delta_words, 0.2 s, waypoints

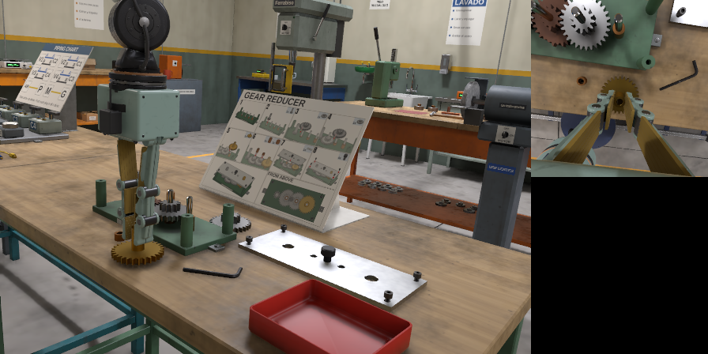R -201 300 783, 0 100 0, 75 0 -66, 21. Base. Camera 356, 2 24 97, 100 -7 0

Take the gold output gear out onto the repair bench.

R down 4 tipaway 0 close 21 B500500500
